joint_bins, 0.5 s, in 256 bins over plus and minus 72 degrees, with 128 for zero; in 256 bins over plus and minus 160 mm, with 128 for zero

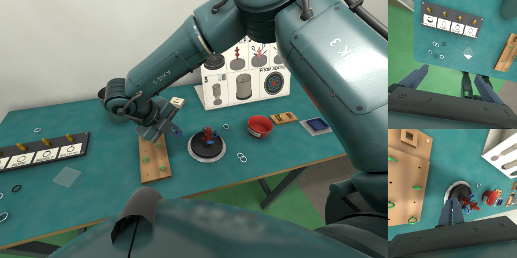R joints 112 -5 -127 89 -76 84 52, 438 -53 95, 14 -52 -85, 47 -72 51, 6. L joints -17 118 30 105 118 -92 27, 388 378 289, 0 0 -100, 0 -100 0, 110. Torso joints 408. Base. Head -15 48. Camera 105 -20 483, 64 -17 -75, -25 -97 0

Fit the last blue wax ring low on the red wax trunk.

122 127 120 121 134 145 167 14 128 128 128 128 128 128 128 255 127 128 128 128 128 128
